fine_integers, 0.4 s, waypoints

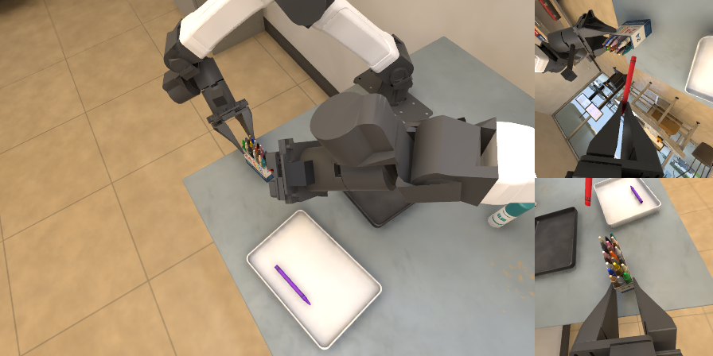R 430 -362 55, 5 73 -69, 100 -7 0, 29. L 441 -218 170, 52 -69 -50, 42 72 -55, 7. Camera 555 2 604, -18 -44 -88, -82 56 -11
42981,-36240,5546,-18079,-16890,-7784,2864,44128,-21759,17008,2627,22356,-9357,665

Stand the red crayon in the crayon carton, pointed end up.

42956,-36262,5546,-18090,-16877,-7797,2806,42613,-28341,20568,7607,17660,-7754,0
